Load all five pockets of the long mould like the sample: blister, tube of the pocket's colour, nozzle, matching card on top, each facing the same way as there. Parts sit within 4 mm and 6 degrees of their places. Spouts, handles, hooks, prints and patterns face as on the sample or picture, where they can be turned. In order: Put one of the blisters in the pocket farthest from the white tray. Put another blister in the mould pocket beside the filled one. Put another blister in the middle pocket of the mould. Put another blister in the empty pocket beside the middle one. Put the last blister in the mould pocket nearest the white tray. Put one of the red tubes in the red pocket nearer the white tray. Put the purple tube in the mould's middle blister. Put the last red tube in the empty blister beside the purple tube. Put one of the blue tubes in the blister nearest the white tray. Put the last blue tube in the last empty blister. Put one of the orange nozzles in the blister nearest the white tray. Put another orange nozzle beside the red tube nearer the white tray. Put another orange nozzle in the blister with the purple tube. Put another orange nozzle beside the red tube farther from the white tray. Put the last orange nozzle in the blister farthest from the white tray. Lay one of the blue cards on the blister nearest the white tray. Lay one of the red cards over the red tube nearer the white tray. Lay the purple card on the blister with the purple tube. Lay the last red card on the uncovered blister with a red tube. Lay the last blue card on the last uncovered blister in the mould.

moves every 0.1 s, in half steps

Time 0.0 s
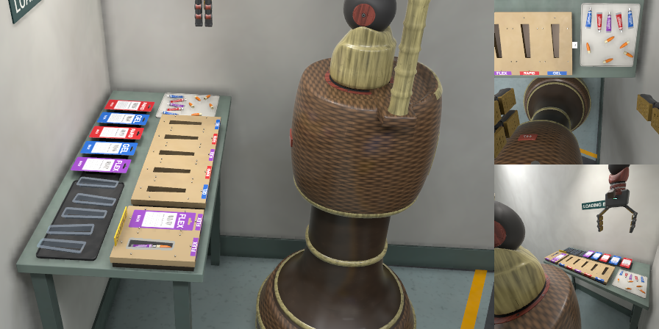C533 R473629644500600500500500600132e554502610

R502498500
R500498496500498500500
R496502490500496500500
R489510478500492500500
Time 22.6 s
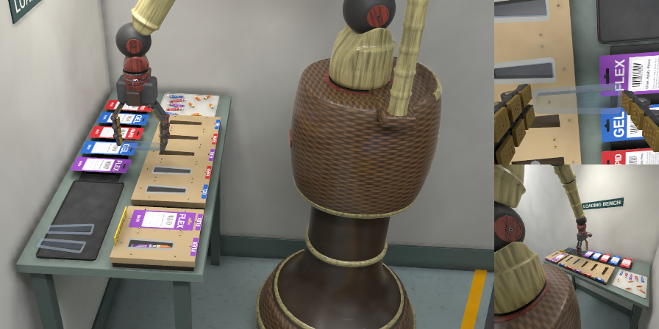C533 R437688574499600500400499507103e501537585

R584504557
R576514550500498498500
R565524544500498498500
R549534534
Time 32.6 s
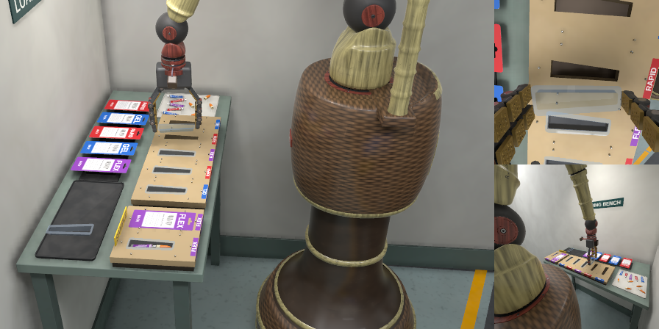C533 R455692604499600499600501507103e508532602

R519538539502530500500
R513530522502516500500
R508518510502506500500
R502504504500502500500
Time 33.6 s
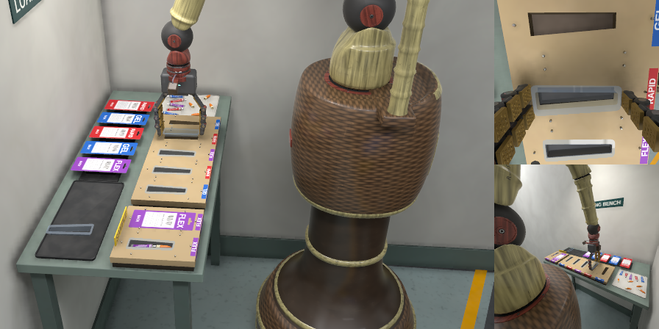C533 R457698608500600500600500495103e506536605

hold
R502498500
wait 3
R500500502
R500504502
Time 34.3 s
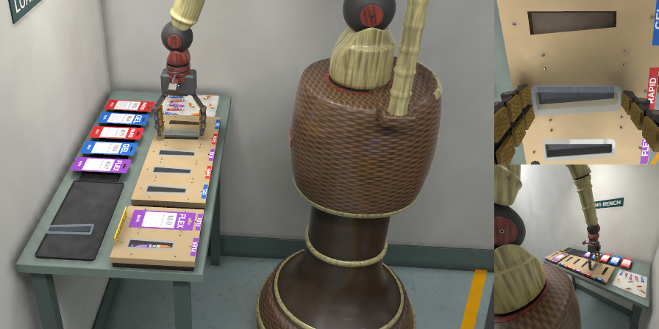C533 R457698608500600500600500495103e505536605

R502508502
R502508500
R502506500
R502506500
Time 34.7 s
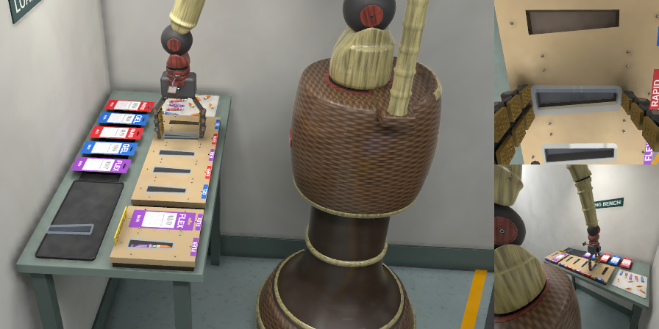C533 R457701608500600500600500495103e504538605

R502504502
R502502502500500500508
hold
hold
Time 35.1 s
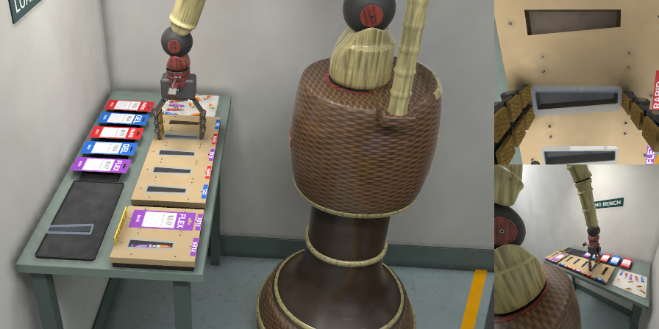C533 R457702608500600500600500495104e503539605

hold
hold
hold
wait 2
R500488498500500500504
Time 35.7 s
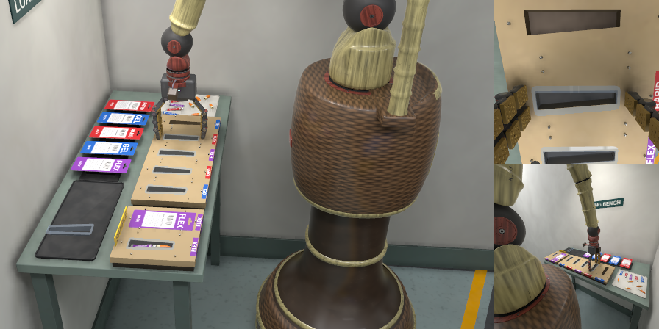C533 R457702608500600500600500495111e503539605

R496478492
R487460474
R475446455500498500500
R462446433
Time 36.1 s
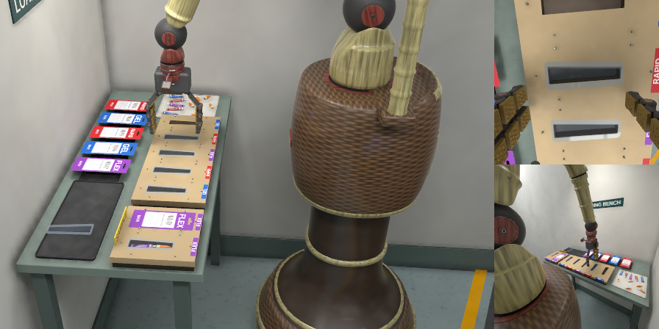C533 R453693601500600500600500496115e506534602

R457458417500498500500
R453474408
R449488406498498500500
R449496406498496500500
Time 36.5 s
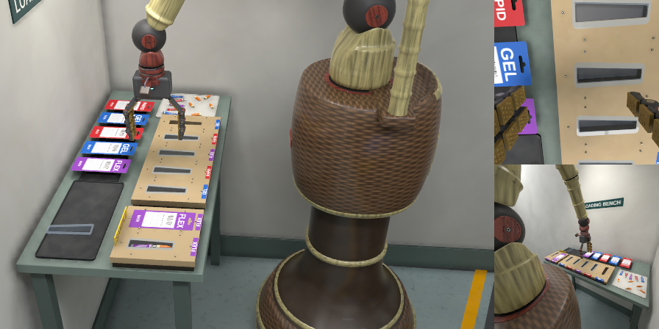C533 R442689580500600500600500498115e504535591

R449498406
R451496406498498502500
R451496406498498502500
R451496406498496502500
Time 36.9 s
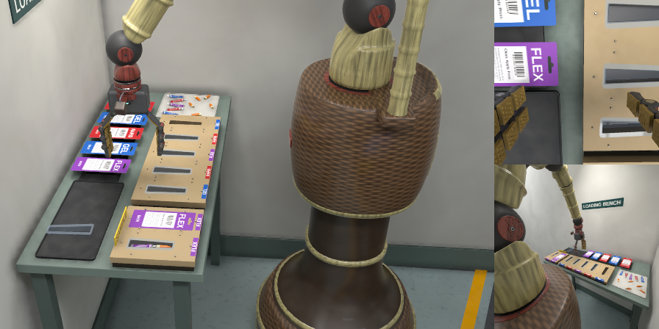C533 R431689559500600501600500500115e499541580

R451496406
R449496406
R449496406498498500500
R449496406
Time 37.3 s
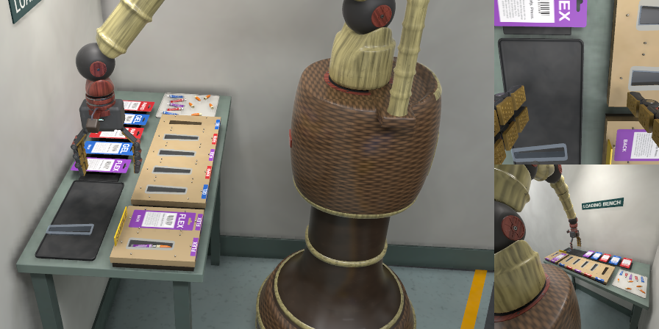C533 R420689539501600500600499501115e494549569

R451496406498496502500
R453498408
R453502410498498502500
R457514421498498502500
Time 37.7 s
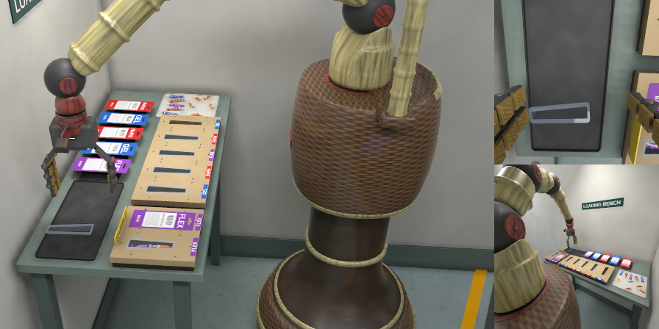C533 R409690518501600500600499503115e489561558

R464526433
R474536451498498502500
R483538465
R493528482
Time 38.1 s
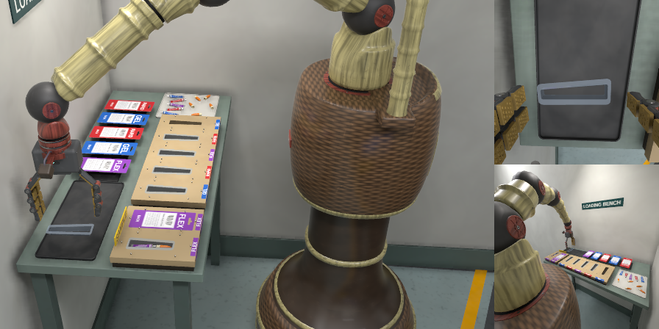C533 R403698508501600500600499505115e485575552

R498514494
R500502500
hold
hold
hold
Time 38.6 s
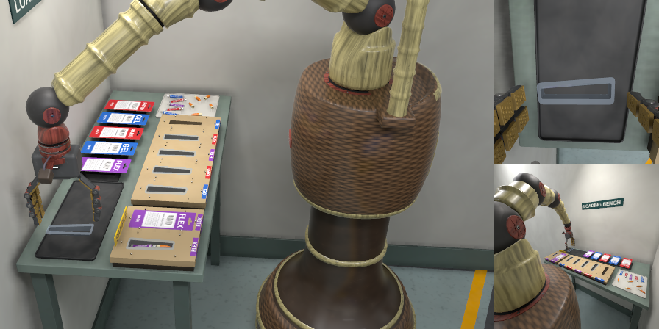C533 R403699507500600500600500505115e484578551

R502496502
hold
hold
R504494504
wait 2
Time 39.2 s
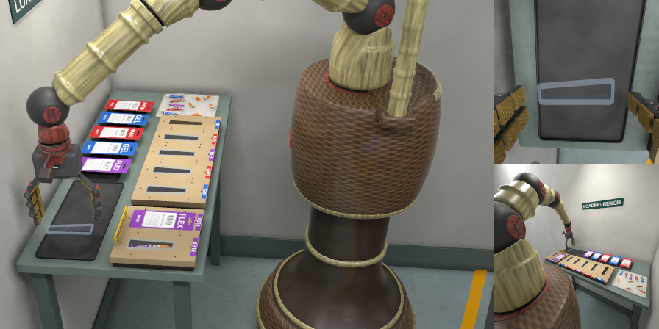C533 R403699508500600499600500505115e485577551

R502496502
R502498502
R500504502
R500512502
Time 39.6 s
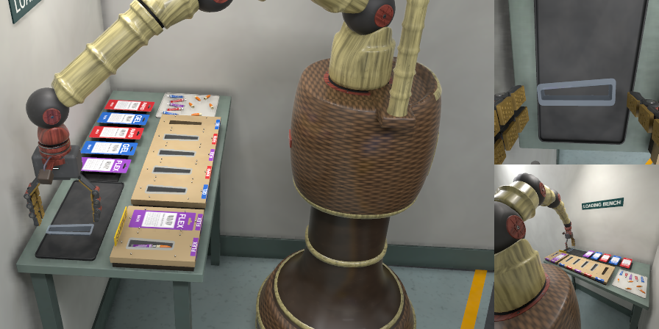C533 R403700508500600500600500505115e484578551

R500520502500502500500
R500524500
R502520502
R504510502
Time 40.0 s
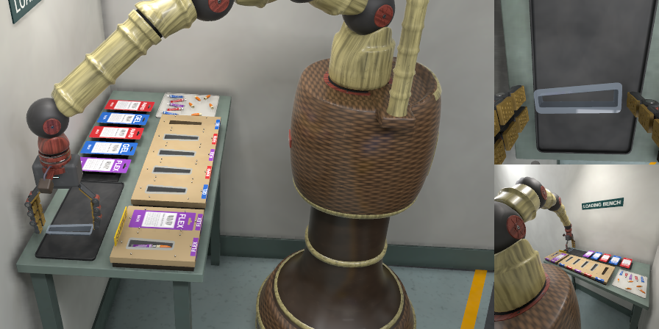C533 R402706507500600500600500504116e483583551

hold
hold
hold
R502496502500500500486
hold
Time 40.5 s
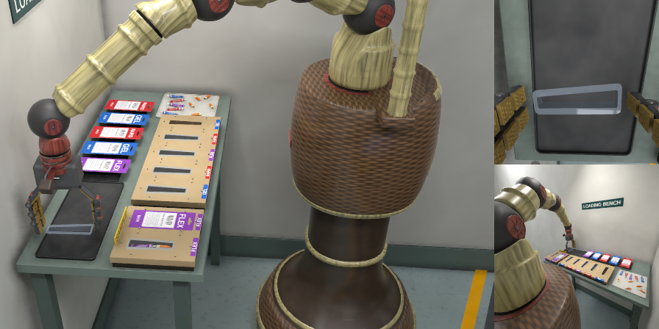C533 R402706507500600500600500504115e483583551

hold
hold
hold
hold
hold
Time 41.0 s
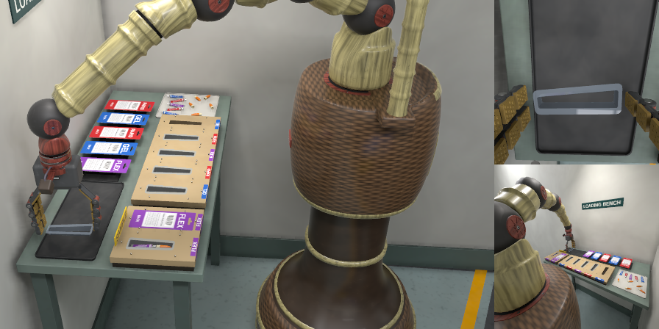C533 R402706507500600500600500504109e483583551

hold
hold
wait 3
R504496502500500500510
hold
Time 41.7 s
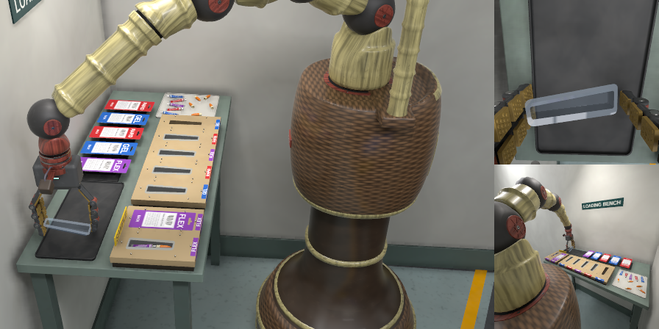C533 R402706507500600500600500504102e483583551

R502498502
R502498502
R502498502500500502495
hold
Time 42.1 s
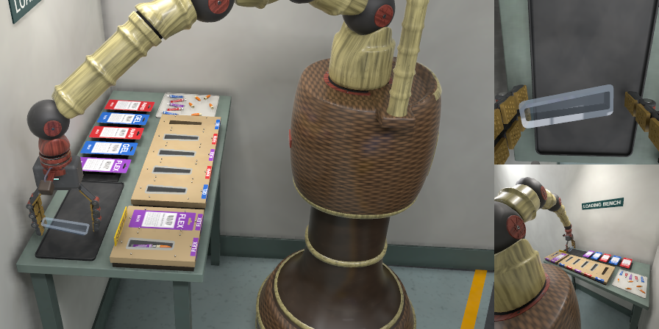C533 R402706507500600500600500504112e483583550

hold
hold
hold
hold
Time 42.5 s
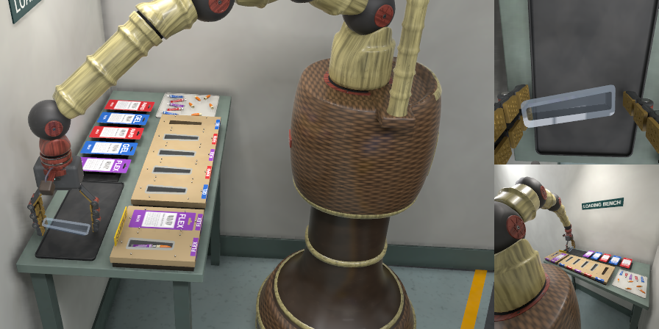C533 R402706507500600500600500504105e483583550

hold
hold
hold
R508494502
R516492503500498500503
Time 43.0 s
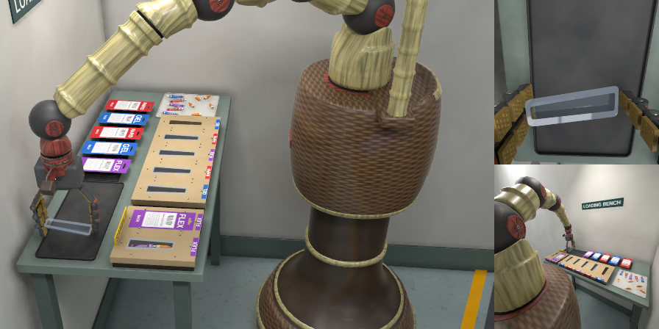C533 R403706508500600500600500504101e483583550

R524490503
R526486503500500500511
R526486503
R518482501500500500525
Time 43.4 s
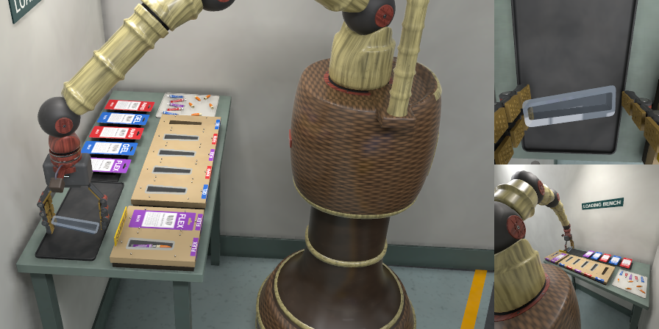C533 R408704508500600500600500504109e486577550

R510484502
R504486502500500498519
R498488502
R494488502
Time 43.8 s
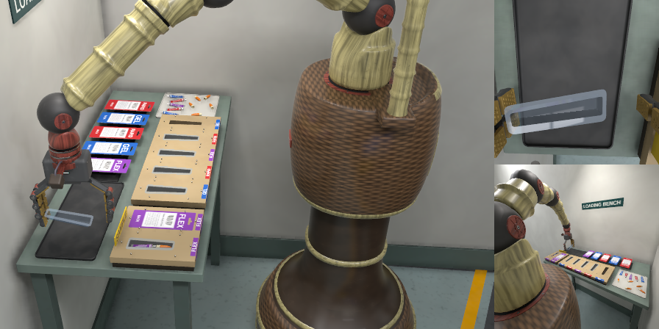C533 R408702508500600500600500504132e486576550

R492492502
R490492502
hold
hold
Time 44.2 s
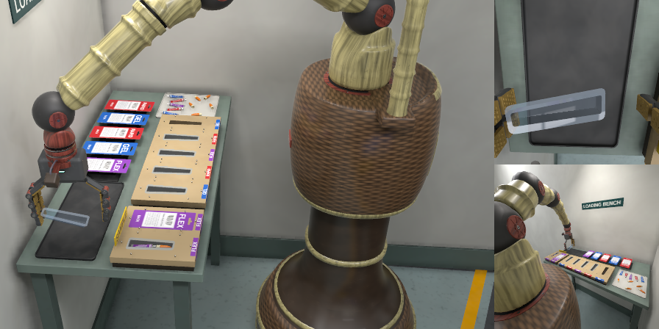C533 R406702508501600500600499504132e485577551

hold
hold
R502496502
hold
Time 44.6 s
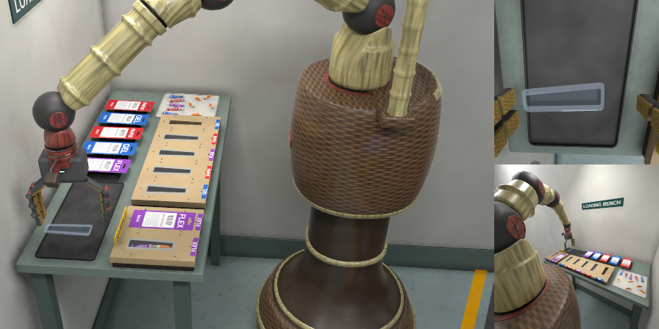C533 R406702508500600500600500504132e485577551

hold
hold
R498496500500500502488
R492496500500502502500
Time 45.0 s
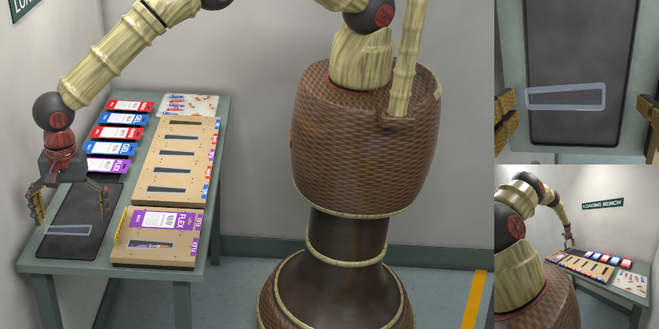C533 R405702507500600500600500504132e485577551

R484498497
R482504497498502500500
R488514500
R496518502
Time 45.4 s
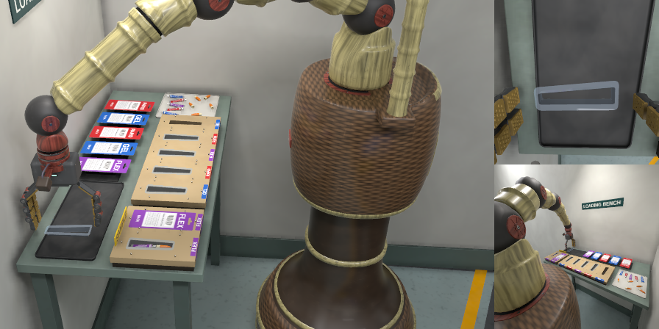C533 R402704507500600500600500503122e483582550

R502516502
R504508502
hold
hold
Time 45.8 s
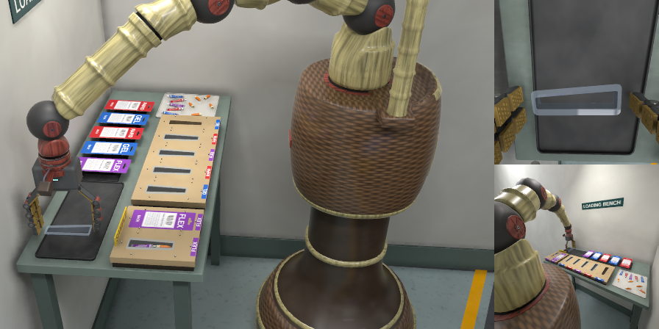C533 R402707507500600499600500503120e483584550

hold
R502496502500500500481
hold
hold
hold
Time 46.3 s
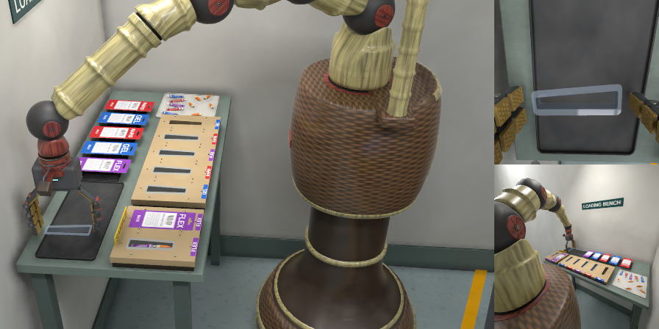C533 R402707507500600500600500503118e483584550

hold
hold
hold
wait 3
R504490502
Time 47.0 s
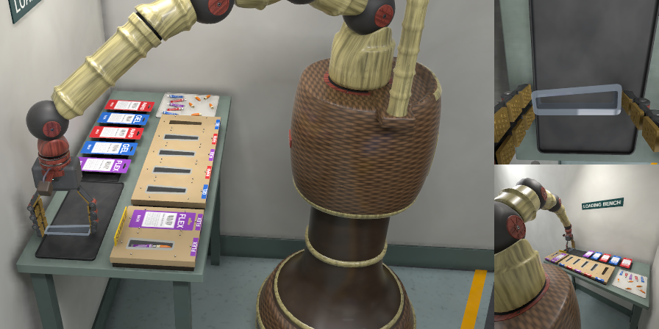C533 R402707507500600500600500503103e483584550

R504478504500498500500
R508458514500492500500
R515442530500480500500
R526428555500464500500
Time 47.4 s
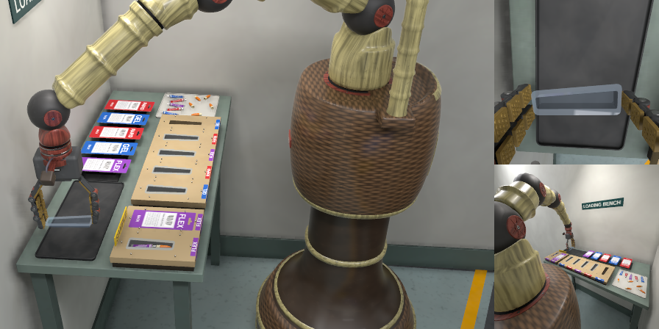C533 R403700509500600500599500510103e485576552

R536428575500448500500
R543444591500436500500
R547466600500430498500
R549484604502428498500
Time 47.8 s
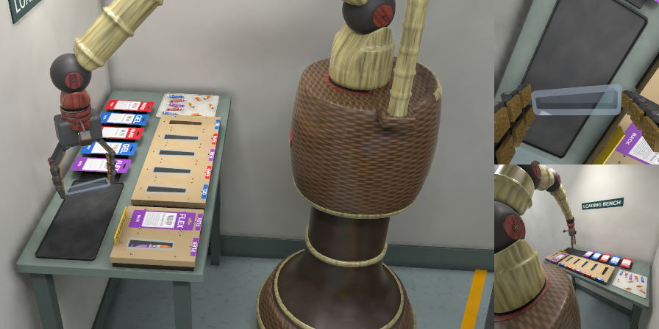C533 R412688528499600499585501552103e490556563

R547494604502428498500
R549498602502428498500
R549496602500428498500
R549496604500426500500
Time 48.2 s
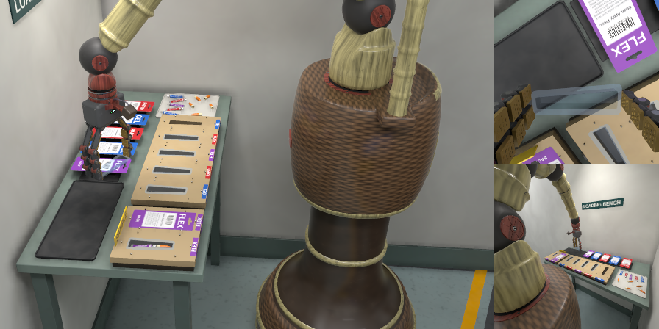C533 R422688550500600499546501589103e495546574

R547496604502426500500
R549496602502428498500
R547496602502428498500
R547498602500428500500
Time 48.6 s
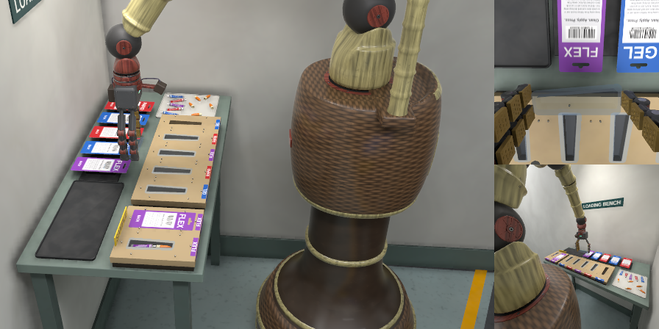C533 R432688572500600499493501600103e499539585

R547498602500428500500
R547496604502428500500
R549496604502426500500
R549496602502426500500
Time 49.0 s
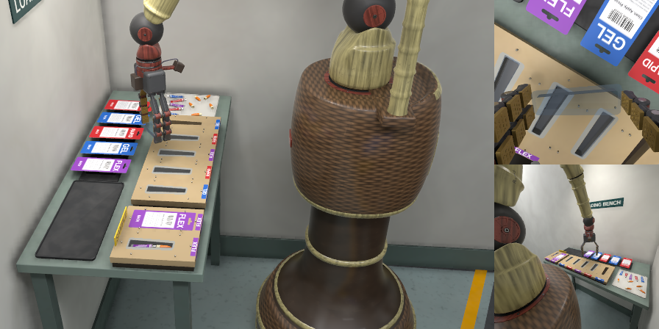C533 R441688594499600499442500581103e504534597

R547498602502428500500
R547498600502428500500
R545500597502430498500
R541510589502436500500
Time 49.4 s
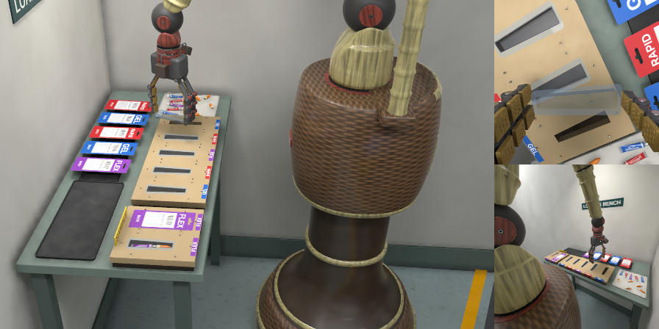C533 R451688615500600499408500540103e509531609

R535524579502446500500
R528536559502458500500
R519538541502470500500
R511530524502482498500
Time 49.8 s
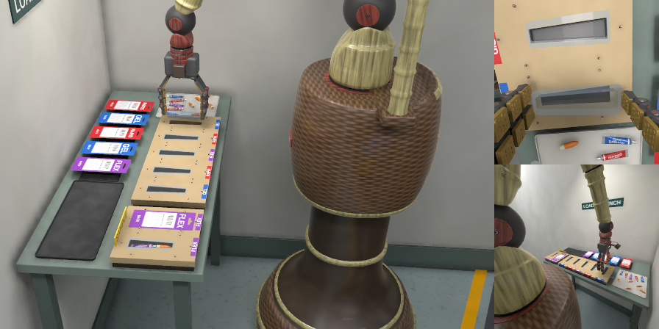C533 R457695629499600499400500508103e508535617

R506516510
R504506502500498500500
hold
hold
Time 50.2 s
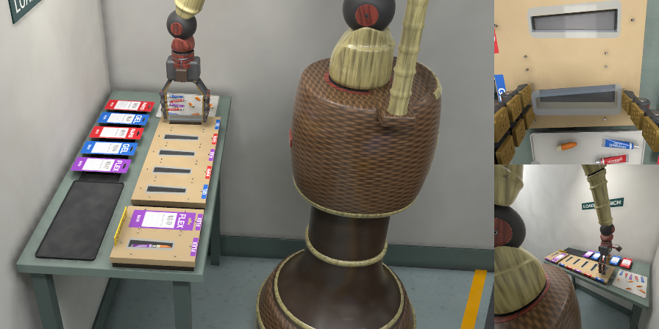C533 R458698630500600499400500504103e507537618

hold
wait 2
R500498500
R500498498
hold
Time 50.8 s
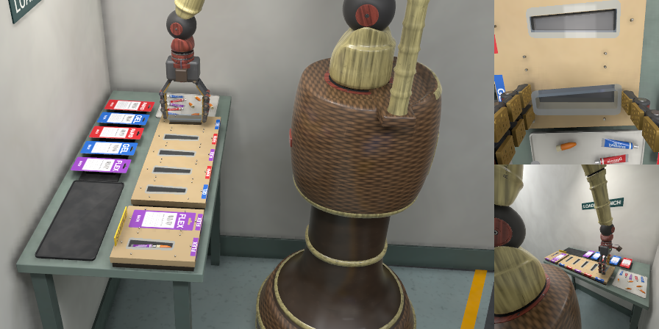C533 R458698630500600499400500504103e506537618

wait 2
R502498500
R502500500
R504504502
R502506502
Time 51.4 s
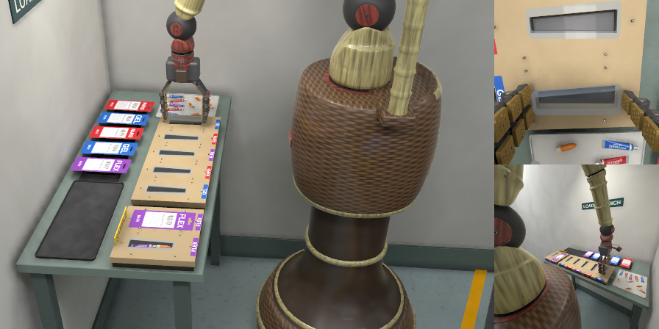C533 R458699630500600500400500504103e506537618

R502508500
R502508498
R502508500
R502504500
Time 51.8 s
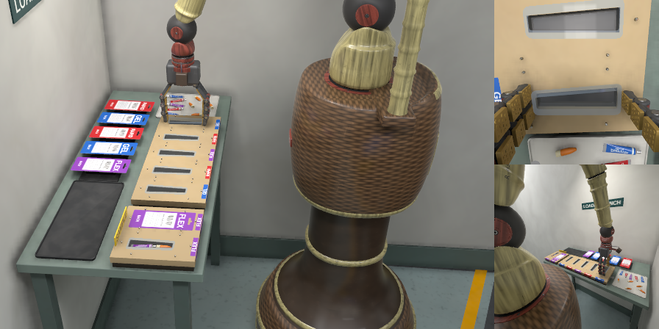C533 R458701630500600500400500504103e505539619

R502500500502500500508
R502496500500500500500
hold
hold
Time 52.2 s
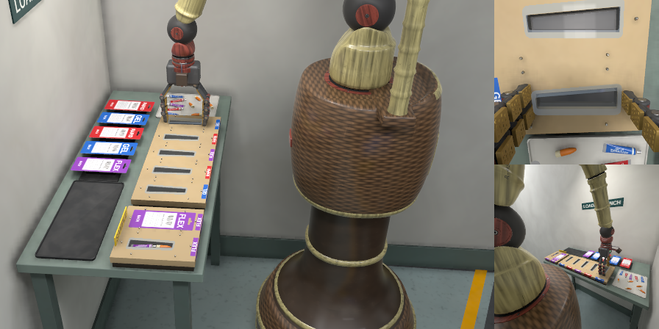C533 R458701630500600500400500504103e505539619

hold
hold
hold
R500488504500502500460
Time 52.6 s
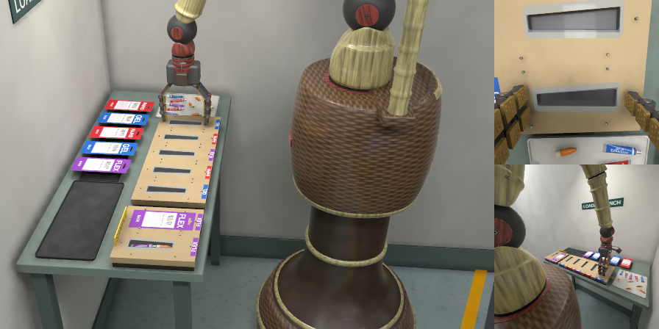C533 R458701630500600500400500504111e505539619

R500478510500508500460
R495464528500522500460
R493458546500536500500
R486466568500550500500
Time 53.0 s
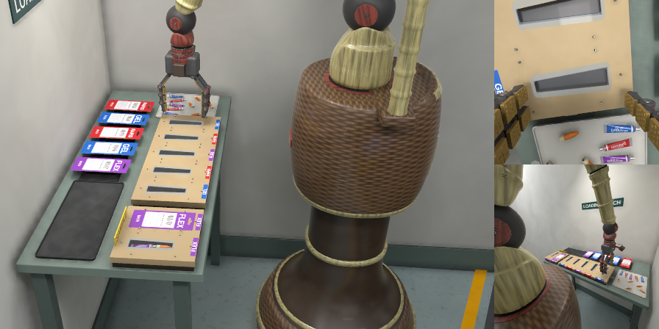C533 R457695636500600499402500520110e508535621

R483482584500562500460
R481492593500570498460
R481496595502572498460
R481498593502572500460
